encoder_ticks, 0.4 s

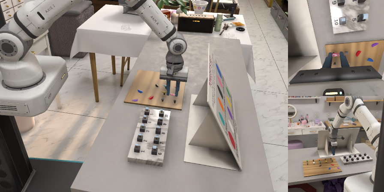R joints -8 49 90 0 41 -75, 655 85 74, 1 0 -100, -99 12 -1, 25. Torso joints 543. Base. Camera 606 -848 699, -6 82 -57, 100 9 1
1955,2601,3070,2048,2516,1195,25,543,0,0,2048

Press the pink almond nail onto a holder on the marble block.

2052,2501,3247,2048,2441,1080,15,543,0,0,2048
